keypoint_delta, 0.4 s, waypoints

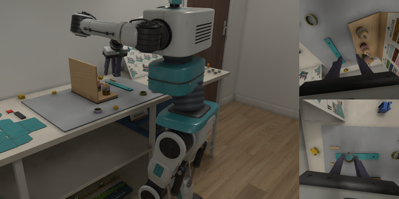R -202 479 1598, 0 100 0, 63 0 -78, 41. L -214 426 1460, -25 90 35, -82 0 -57, 56. Base. Camera 1359, 1 38 93, 100 -2 0

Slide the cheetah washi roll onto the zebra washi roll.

R428440367491500484507500516 L624539462534502551560501483 B500500500
